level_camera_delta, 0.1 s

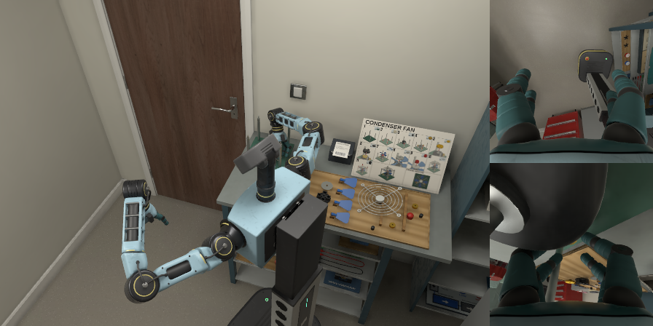R 142 1404 1543, 11 91 -40, 90 9 44, 29, tips 18 -24 131, 19 22 131, -19 22 131, -19 -22 131. L -389 1143 865, 0 100 0, 64 0 77, 112, tips 19 66 131, 19 -66 131, -19 -66 131, -19 66 131. Base. Camera 1457, -2 69 73, 100 4 0

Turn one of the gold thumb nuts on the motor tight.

R503501504490471507494t500502500i500496499m500495500r500505500 L500500502500500500500r500500500 B500500500
